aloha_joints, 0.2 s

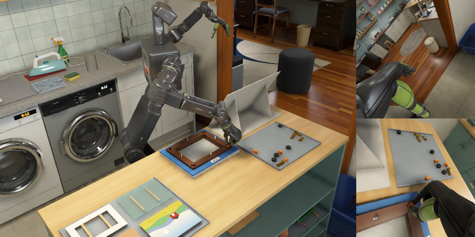R joints 75 119 -102 113 96 -41 10, 227 -517 60, -20 28 -94, 92 -28 -28, 0, tips 16 38 123, 16 55 125, 7 45 63, -10 43 56, -22 42 51. L joints 73 56 -34 101 65 -102 29, 508 337 331, 0 0 -100, -100 0 0, 96, tips 15 12 123, 21 -106 124, 4 -106 125, -13 -107 122, -28 -104 102. Torso joints 469. Base. Camera -333 -1862 1061, 19 84 -50, 96 -26 -6
[1.276, 0.976, -0.594, 1.768, 1.128, -1.773, 0.501, 1.00, 0.015, 0.012, 0.123, 0.021, -0.106, 0.124, 0.004, -0.106, 0.125, -0.013, -0.107, 0.122, -0.028, -0.104, 0.102, 1.305, 2.083, -1.777, 1.966, 1.682, -0.724, 0.175, 0.00, 0.016, 0.038, 0.123, 0.016, 0.055, 0.125, 0.007, 0.045, 0.063, -0.010, 0.043, 0.056, -0.022, 0.042, 0.051, 0.469, 0.000, 0.000, 0.000]

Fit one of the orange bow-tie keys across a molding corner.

[1.276, 0.976, -0.594, 1.767, 1.128, -1.773, 0.501, 1.00, 0.015, 0.012, 0.123, 0.021, -0.106, 0.124, 0.004, -0.106, 0.125, -0.013, -0.107, 0.122, -0.028, -0.104, 0.102, 1.283, 2.079, -1.758, 1.984, 1.623, -0.726, 0.228, 0.00, 0.018, 0.054, 0.117, 0.019, 0.039, 0.119, 0.007, 0.045, 0.063, -0.010, 0.043, 0.056, -0.022, 0.042, 0.051, 0.469, 0.000, 0.000, 0.000]
